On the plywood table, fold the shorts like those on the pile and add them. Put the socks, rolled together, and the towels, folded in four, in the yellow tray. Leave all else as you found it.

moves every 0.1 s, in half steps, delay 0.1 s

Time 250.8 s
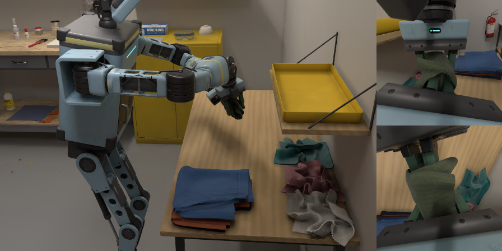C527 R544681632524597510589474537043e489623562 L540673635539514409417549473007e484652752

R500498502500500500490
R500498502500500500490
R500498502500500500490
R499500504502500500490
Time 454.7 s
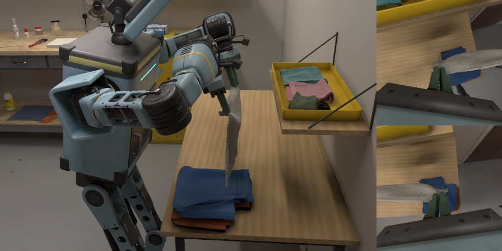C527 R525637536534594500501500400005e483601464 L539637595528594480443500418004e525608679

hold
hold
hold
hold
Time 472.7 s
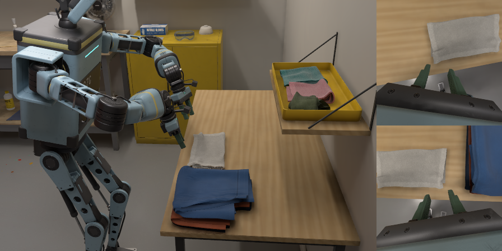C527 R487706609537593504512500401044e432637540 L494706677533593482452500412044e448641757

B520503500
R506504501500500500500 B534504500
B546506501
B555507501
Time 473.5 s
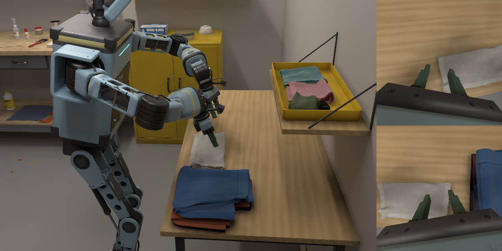C527 R526706610537593504512500401044e472637541 L534706678533593482452500412044e487641757

B539505500
B527503500
B513501500
hold
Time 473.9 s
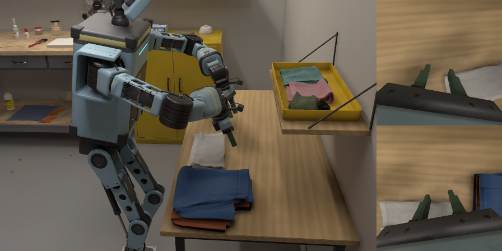C527 R540706610537593504512500401044e485637541 L547706678532593482452500412044e500641758

hold
hold
hold
hold
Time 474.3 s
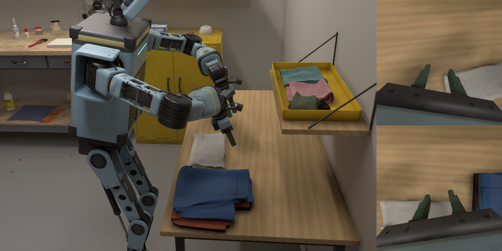C527 R538706610537593504512500401044e484637541 L546706678533593482452500412044e500641758

hold
hold
R475500508500504500503 L492502483504494509503
R448504516500508502505 L487504462507488521505
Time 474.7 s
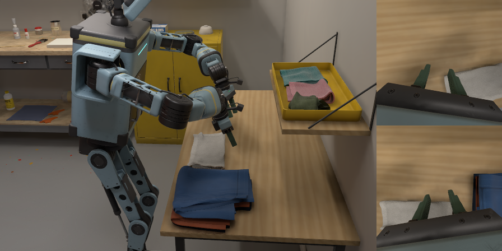C527 R537706611537593504511500401047e484637541 L545706677530594484454499411046e501642756

R428506525500510502500 L483504444508486525500
R419506531500510500503 L478506437508486525503
R412506538500510500500e508518519 L474506432510484524500
R415508542500510502500e512520526 L474506430510484524500
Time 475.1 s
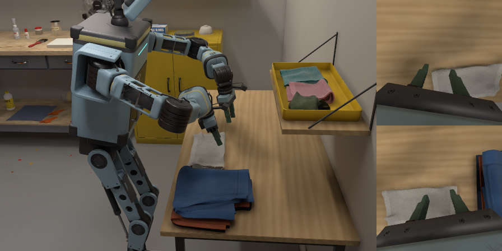C527 R520707617537593501503500400052e484641542 L541707664514599492464497407052e508643739

R427508541500510502500e514524536 L475508434508486525500
R438510543500510502504 L474508440507486523504
R452512550500510502500 L471510445507488523500
R466512557500510502500 L472510451507488521500
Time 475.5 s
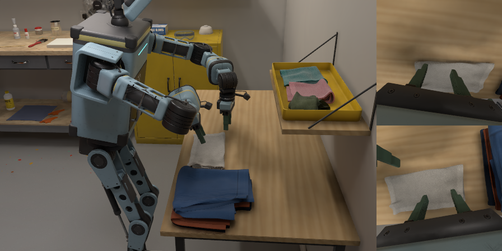C527 R506709627536593499496500400056e488647551 L535709650496600498475497403056e511646722

R474514565500508502500 L471514455506488519500
R478516566500508502504e519524576 L470514460506488519504e498506447
R484512557498508502500 L473512469506488519500
R489508543500508502500 L481508478506488517500
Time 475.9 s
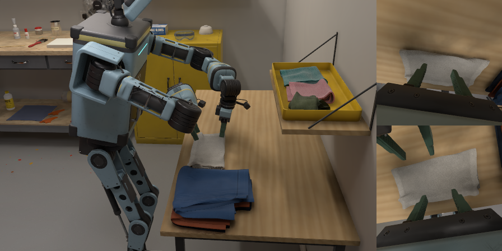C527 R501712641534594496489500401060e492653566 L530712642481598502484499401060e511647710

R496506526 L487506487503494512500
hold
hold
hold
R500520500 L502522502
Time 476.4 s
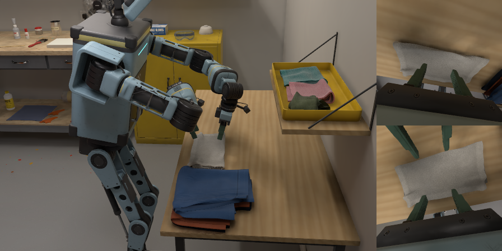C527 R501713644534594496487500401060e492654570 L528713640476597503487500401060e510648708

R502542498 L502544500
R502562498 L500562500
R504566499e489526505 L500566498
R502560500e491520506 L500560498
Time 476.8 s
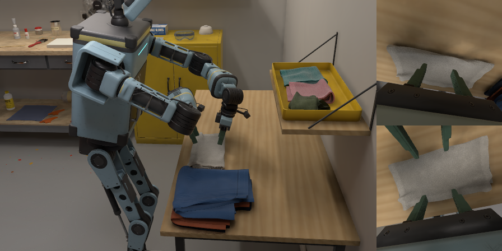C527 R501723643534594496487500401060e489659570 L528723640476597503487500401060e508654705

R502544500 L500546498
R500524500 L500524502
hold
R500506498 L500508502
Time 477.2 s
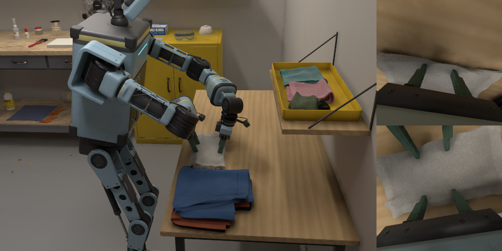C527 R501730644534594496487501401060e488661570 L528730640476597503487500401059e506657703

hold
R500506498498500500493 L500506502500500500493
hold
hold
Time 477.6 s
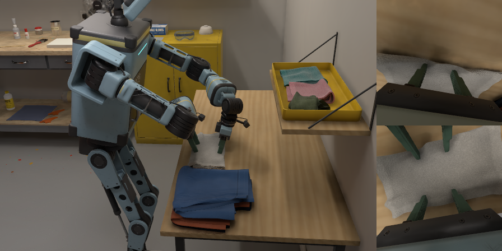C527 R501730644534594495487500401053e488661571 L528730640476597503487500401052e506657703

R500506498500500502497
hold
hold
R500506498500500500493 L500506502500500500492
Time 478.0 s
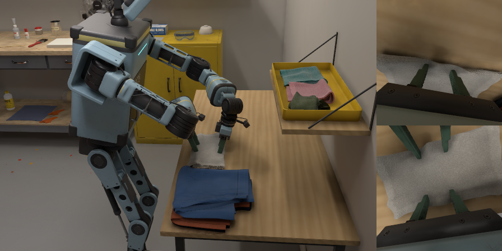C527 R501730644534594496487500401051e488661571 L528730640476597503487500401052e506657703

hold
hold
L500506502500500502497
hold
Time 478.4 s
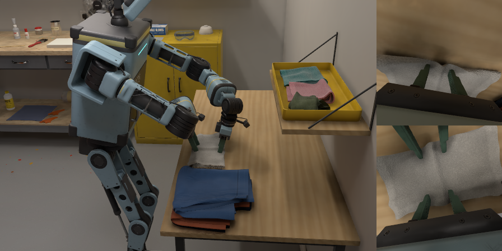C527 R501730644535594496487500401045e488662571 L528730640476597503487500401043e506657703

hold
R500506498500500502492 L500506502500500500493
hold
R500506498500500502497
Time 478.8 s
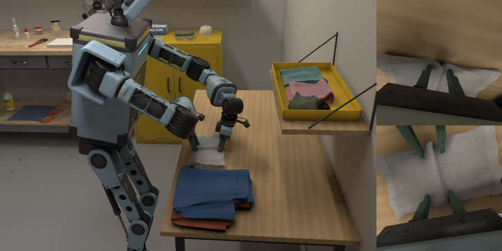C527 R501730644534594496487500401037e488662570 L528730640476597503487499401036e506657703

hold
R500506498498500500493 L500506502502500500492
hold
L500506502500500500497
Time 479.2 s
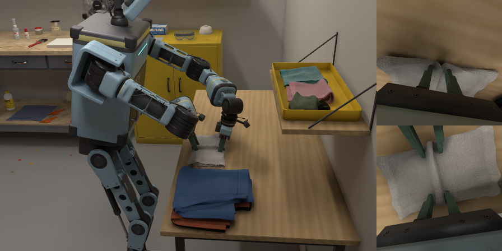C527 R501730644535594495487500401029e488662571 L528730640476597503487500401029e506657703

hold
R500506498500500502492 L500506502500500500493
hold
hold
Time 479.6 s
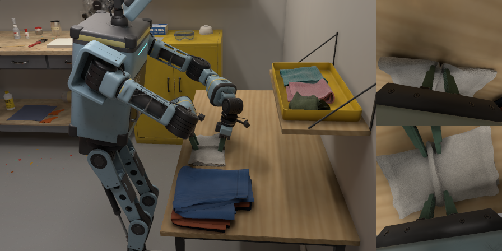C527 R501730644534594496487500401022e488662571 L528730640476597503487500401022e506657703

hold
R500508498500500500490 L500506502500500500490
R500508498500500500490 L500508502500500500490
R500506500500500502492 L501508504502498500493
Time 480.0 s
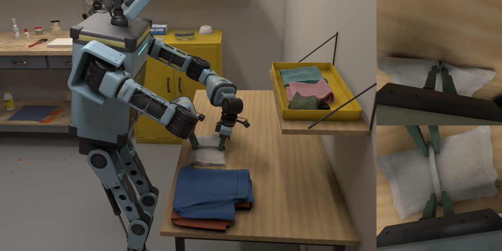C527 R501730643535594496487500401015e488662570 L528730640476597502487499401015e506657703

R500506500500500502492 L501508504502498500493
R500506500500500502493 L501508504500500500494
R500506500500500500494 L501508504500500502494
R500506500500500500494 L501508504502500502494
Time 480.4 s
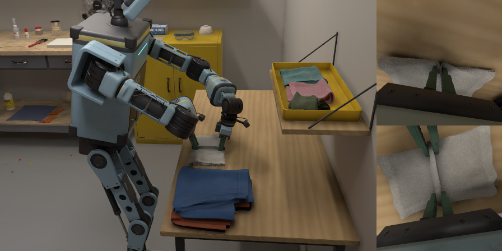C527 R501730643535594496487500401013e488662570 L528730640476597502487499401012e506657703

R500506500500500502494 L501508504502500500500
hold
hold
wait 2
R500496500 L501496504
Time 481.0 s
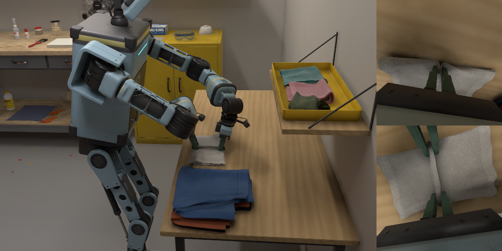C527 R501730643534594496487500401013e488662570 L528730640476597502487499401011e506657703

R500484500500498500500 L499484504
R500468500 L498468502500498500500
R500454500 L500454502
R500448500500498500500e514470497 L498448502500498500500e513470511
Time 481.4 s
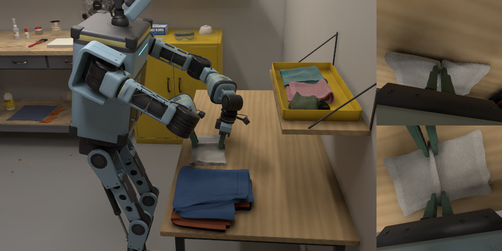C527 R502723643535594496488501401012e490659569 L528723640477597502488499401009e508654706

R500448498 L498448500502498502500
R503442497500494500500 L502442502500494502500
R505438497498490500500 L505436503500490502500
R509430496498490500500 L509430504500488502500
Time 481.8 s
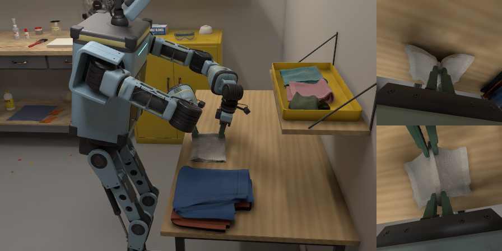C527 R502711643535594498492500400012e492652568 L528711640476597502492500400009e511648709

R511428493500490502500e513452485 L513428503500490502500
R513436493500490502500 L513436505501490504500
R515446493500488500500 L513448505500488502500
R516462490498480498500 L515462505498480500500
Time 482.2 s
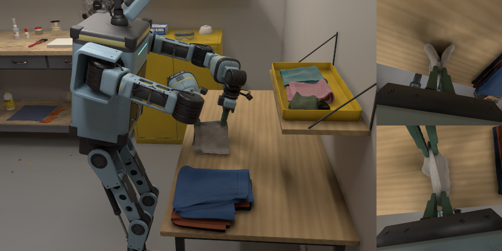C527 R505697641534594500500500400012e494643564 L531697641475597500500500400009e512642711

R520472489495474497500 L518472506496474499500
R524478486495470495500 L520480508493470497500
R527482484495470497500 L523484509493468497500e502492528
R529486483495470497500 L525486509495470497500
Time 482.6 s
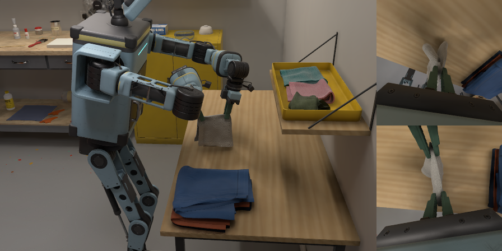C527 R510691638536593504521496402012e494637559 L536691643477597490521495402009e513640716

R531488483493470495500 L525488511495470497500
R530490481493470495500 L525490511493470497500
R531488483495470497500 L523490513494470499500
R533486482495470497500e491474471 L521488512495470497500
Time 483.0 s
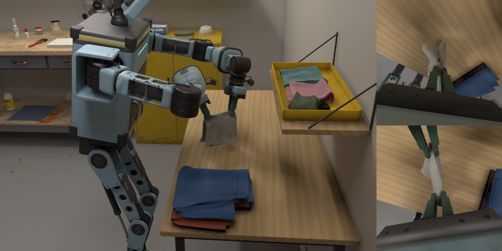C527 R516689635537592509543491410012e492632553 L541689645482597482542491410009e513640722

R533484482495470497500e492472473 L517486511495470497500
R531482483495470497500 L514482509493470497500
R529478483495470495500 L510476508493470497500
R527472486494470491500 L508470506494468493500
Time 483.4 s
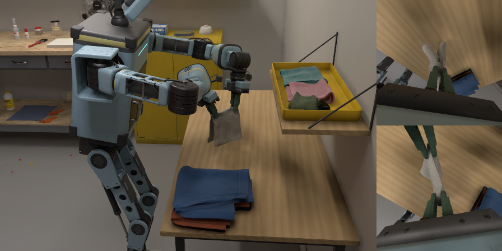C527 R523685631537592514562487422012e490627547 L544685647489596474561486422009e512640728

R529464485493468489500 L505464505495468489500
R529454485495468489500 L503454505497468488500e498476527
R531446485495468487500 L503446505497468488500e499470525
R532438487495468487500 L503440505495468489500e501470520
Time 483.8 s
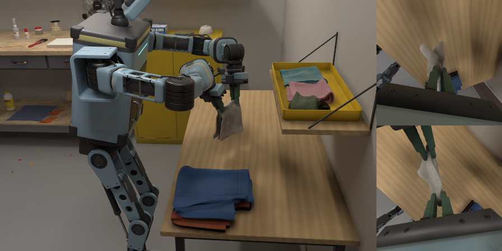C527 R530675628541589520577478440012e487621542 L545675649505596471577478440009e512635733

R530434487495468487500 L503436505495468487500
R526428490495470487500 L503428505495468487500
R524426490495470487500 L501426506497468488500
R523424493495468489500e485462487 L501424504497468488500
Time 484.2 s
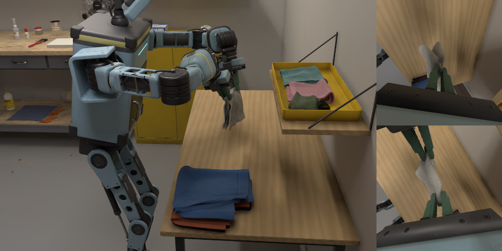C527 R536660625544586527586468460012e484613538 L546659650521593471586468460009e512628736

R519424494495468489500 L500424502497468486500
R517418494494476485500 L502418502494476485500
R516412496496486482500 L502414502496484484500
R514400499496490482500 L502402502496488484500e501442494
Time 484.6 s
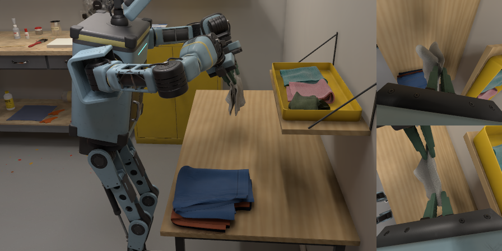C527 R540642624548582532588457477012e482606537 L546642650536589473588458477009e512619735

R514396497496488482500 L500394500496488482500
R512398497496488482500e488456501 L500398500496488482500
R510404498496490484500e491458506 L500406500498488482500
R508422500496490484500e493470504 L502422500498488482500
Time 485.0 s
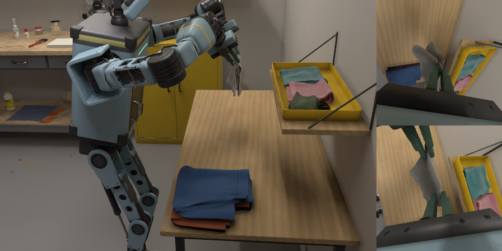C527 R542620624555576534583446486012e480597537 L546620650550583475583446486009e512607733

R506444501496490484500e492482500 L502442502496490484500
R504470499497492488500 L502470502498494490500
R502488500
hold
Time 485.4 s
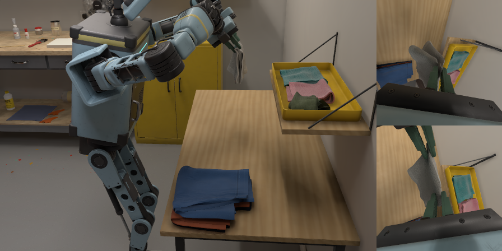C527 R543612624559572536579440492012e478594537 L546612650557578476579440491008e511602732

hold
L500498500
hold
hold
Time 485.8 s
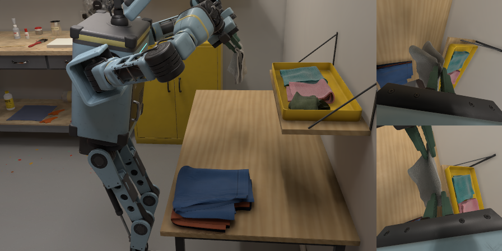C527 R543612624559572536579440491012e478594537 L546612650557578476579440491008e511602732

B505497500
B517490500
B531483500
B540478500
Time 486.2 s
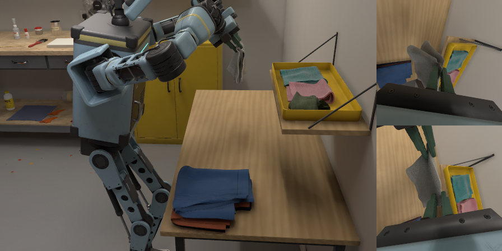C527 R548611620560572536579439492012e485594533 L551611647558578476579439491008e517602728

B540478500
B531483500
B516491500
hold
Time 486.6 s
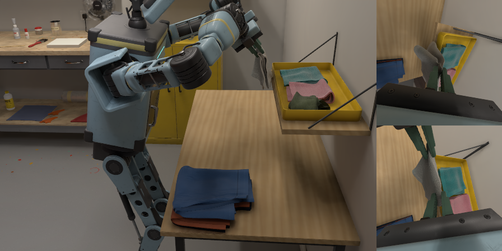C527 R564613609559572536580440491012e497594524 L567612636557579476580440491008e530602719

hold
hold
hold
hold
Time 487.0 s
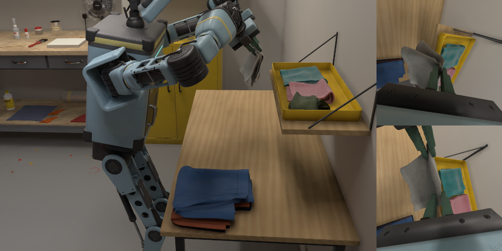C527 R561612611559572536579439492012e497594524 L564612638557578476579440491008e529602719

hold
hold
hold
hold
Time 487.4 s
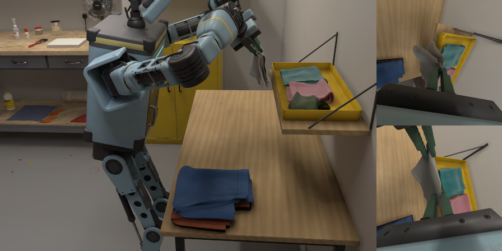C527 R561612611559572536579439492012e497594524 L564612638557578476579440491008e529602719

hold
hold
hold
hold
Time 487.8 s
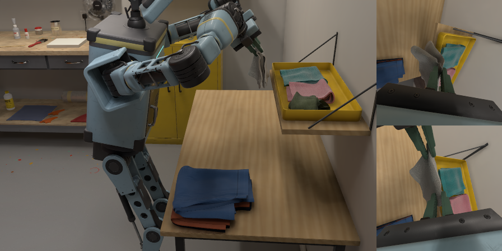C527 R562612611559572536579440491012e497594524 L565612637557579476579440491008e530602719

hold
hold
hold
hold
